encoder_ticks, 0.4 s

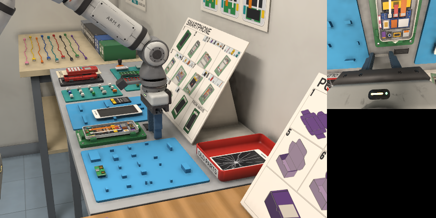R joints 0 28 101 -1 50 -1, 594 -3 16, 1 -1 -100, -2 100 -1, 43. Torso joints 340. Base. Camera 309 -1012 492, 27 89 -37, 96 -30 0
2050,2369,3199,2042,2618,2035,43,340,0,0,2048

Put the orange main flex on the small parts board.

2050,2365,3197,2042,2624,2035,56,340,0,0,2048
